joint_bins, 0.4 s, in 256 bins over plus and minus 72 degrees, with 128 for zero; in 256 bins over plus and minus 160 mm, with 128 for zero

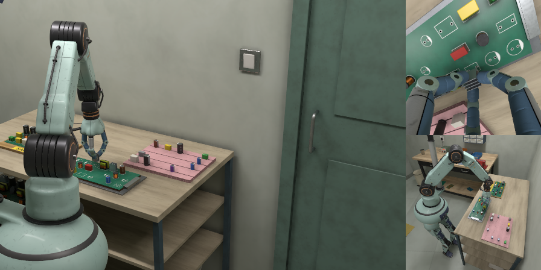R joints -28 35 102 -5 39 2, 435 240 66, -1 -1 -100, 87 50 -2, 15, tips 0 -16 146, 13 7 145, -14 7 146. Torso joints 307. Base. Camera -924 -955 918, 81 43 -40, 47 -88 1

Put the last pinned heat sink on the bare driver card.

128 130 128 128 126 128 1 128 128 128 129 128 129 128 128 128 128 128 128 128
